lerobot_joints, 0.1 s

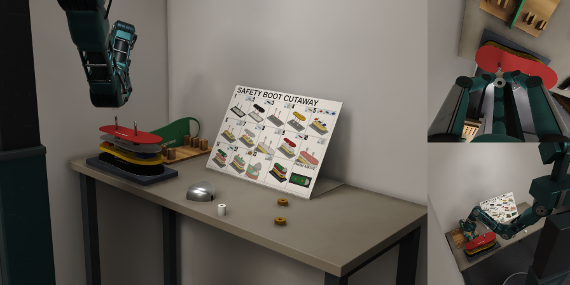R joints -53 29 101 26 -98 149, 326 405 281, 0 0 -100, 9 -100 0, 16, tips 0 -14 152, 15 9 152, -14 8 152. Torso joints 756. Base. Camera -418 -1321 662, 53 80 -27, 84 -55 0
{"j1.pos": -53.0, "j2.pos": 29.3, "j3.pos": 101.1, "j4.pos": 25.8, "j5.pos": -97.9, "j6.pos": 148.8, "grip.pos": 11, "thumb_x.pos": 0.0, "thumb_y.pos": -14.4, "thumb_z.pos": 152.0, "index_x.pos": 15.1, "index_y.pos": 8.7, "index_z.pos": 151.8, "middle_x.pos": -14.2, "middle_y.pos": 8.2, "middle_z.pos": 151.6, "t1.pos": 755.5, "forward.pos": 0.0, "left.pos": 0.0, "turn_left.pos": 0.0}

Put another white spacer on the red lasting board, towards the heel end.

{"j1.pos": -53.0, "j2.pos": 27.8, "j3.pos": 99.5, "j4.pos": 25.7, "j5.pos": -95.1, "j6.pos": 147.4, "grip.pos": 1, "thumb_x.pos": 0.0, "thumb_y.pos": -4.7, "thumb_z.pos": 146.9, "index_x.pos": 2.0, "index_y.pos": 1.2, "index_z.pos": 144.7, "middle_x.pos": -2.2, "middle_y.pos": 3.2, "middle_z.pos": 145.6, "t1.pos": 755.5, "forward.pos": 0.3, "left.pos": 0.0, "turn_left.pos": 0.0}
